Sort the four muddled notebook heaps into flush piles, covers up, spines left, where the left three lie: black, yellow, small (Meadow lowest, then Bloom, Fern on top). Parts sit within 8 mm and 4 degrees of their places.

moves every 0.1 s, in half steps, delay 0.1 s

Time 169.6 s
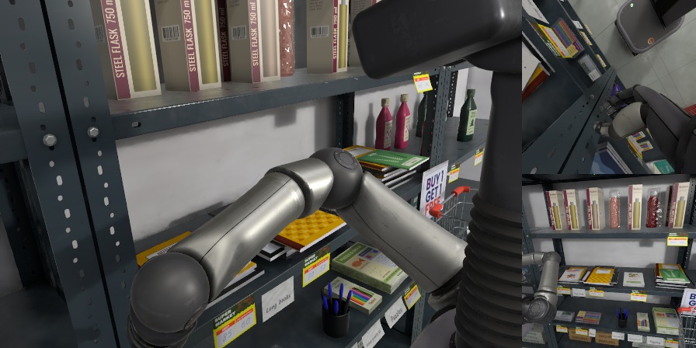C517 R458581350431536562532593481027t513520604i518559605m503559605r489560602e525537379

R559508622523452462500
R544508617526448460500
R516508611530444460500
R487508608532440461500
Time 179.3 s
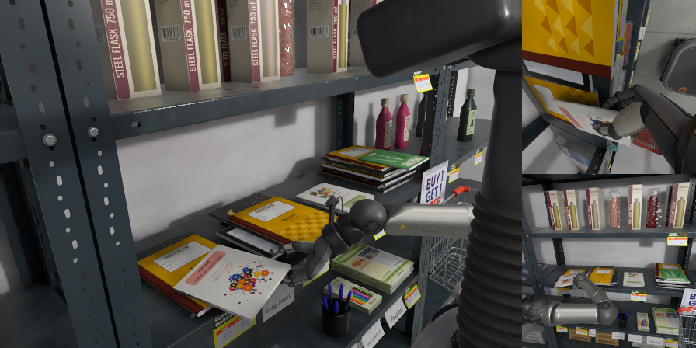C517 R503592413400500503500600500024t513521604i518557606m503558606r490560602e620577403

Rt500503500i500494500
Rt499503500i500499500
Rt499503500
Rt500504500
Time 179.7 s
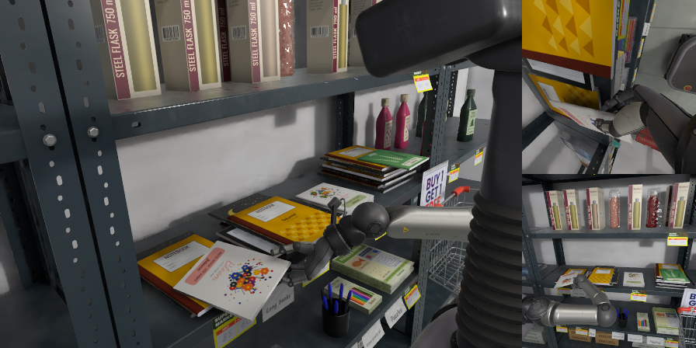C517 R503592413400495503495600500016t513526604i518551606m503558605r490560602e621577402

Rt500504500
Rt500504500
Rt500504500
hold
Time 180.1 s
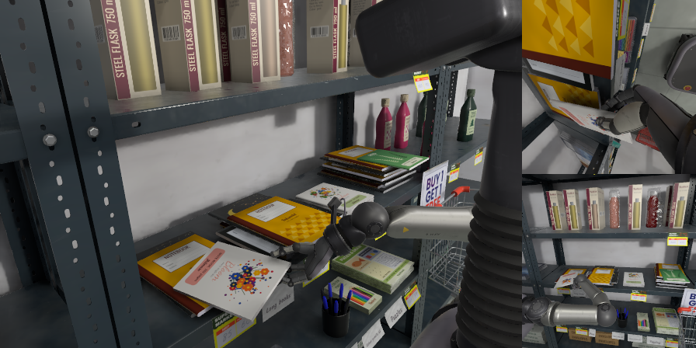C517 R503592413400495503495600500013t513530604i518553606m503558605r490560602e621577402

Rt500504500
hold
Rt500504500
Rt500501499i500496499
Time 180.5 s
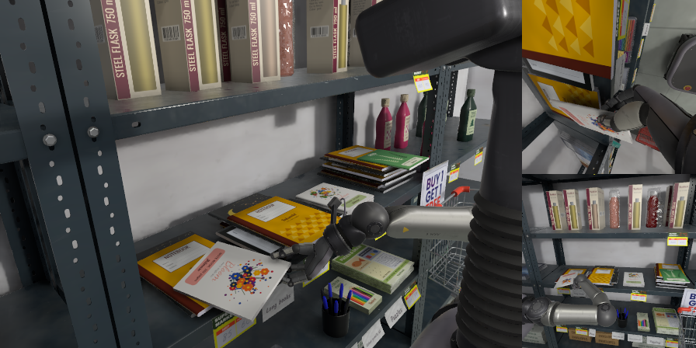C517 R503592413400495503495600500009t513534604i518553606m503558605r490560602e621577402

Rt501508496i500492497m500498499r500499500
Rt502513494i500488496m500496499r500498500
Rt502514494
Ri499490497r500498500
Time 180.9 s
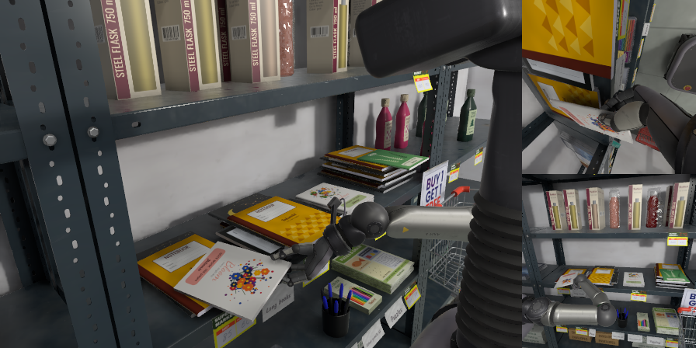C517 R503592413400495503495600500005t513536603i518552605m503556604r490559602e621577402

Rr500498499
Ri499489496
Rt502514494m500498499r500498499
hold
R501494498501500503500i499489496m501497499r500499500
R501476498501500509500t502515493
R503456499500500517500i499488496
R503438499499500525500t502516493r500498500
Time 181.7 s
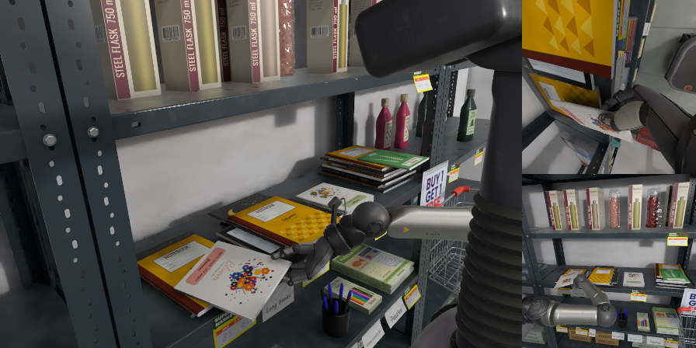C517 R504591413400493503493600500004t513536603i518551605m504555604r489558602e621577402

R503434499500500528500
R501450498500500522500t503519491i499488496
R501472498
Rm499497499r500498499
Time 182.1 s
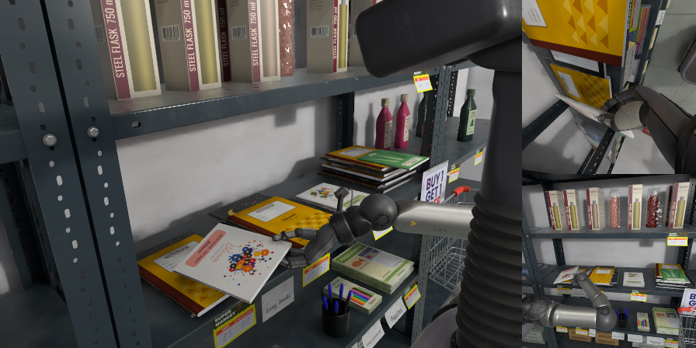C517 R504580413402480503480598501005t512535604i518551605m504555604r489558602e624578400

Ri498488495
hold
R496496499500502500500
R486488497501510498500
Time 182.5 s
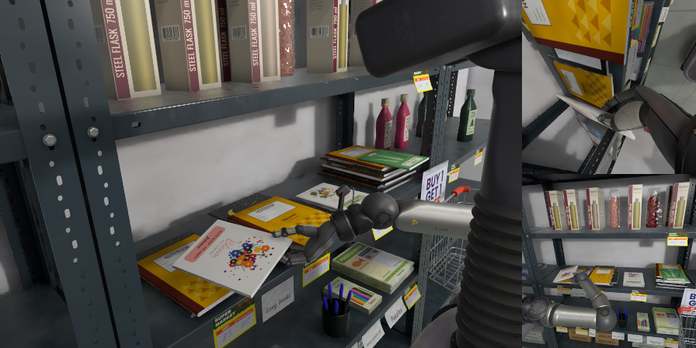C517 R504579413403478503478598501005t512535604i517551605m503555604r489557601e624579399

R472474496500522496500
R457460495499534491500t505520490i500488496r500499500
R446450495498544489500
R441446493498552489500
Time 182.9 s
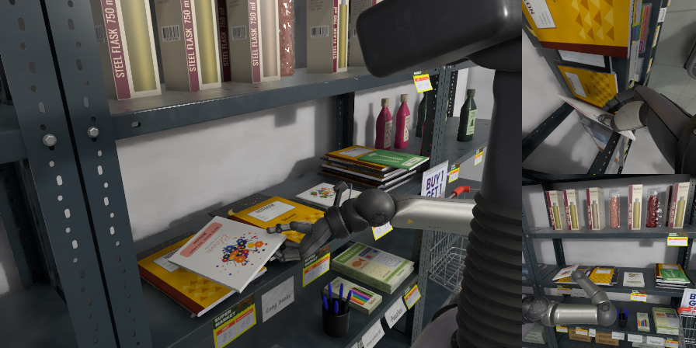C517 R501576413403481513481598503005t512536604i517551605m503555604r489557601e619575403

R440446490495556490500
R442454483496558494500
R449466477495560496500
R454480468498562499500e357418506
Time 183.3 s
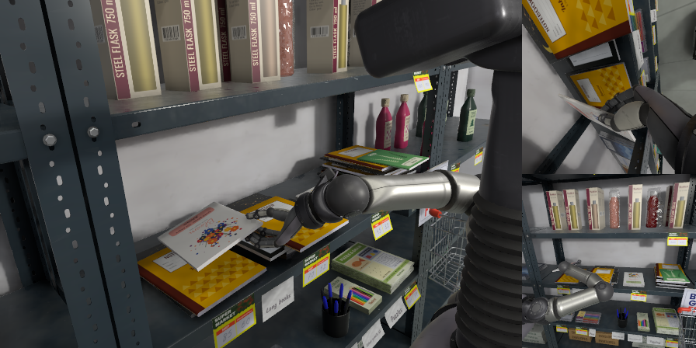C517 R491568413410489543490599505005t512536604i517551605m503555604r489557601e600560412

R459488461498564499500e351424493
R462496454499564502500
R463498450499566502500
R465500446501568503500
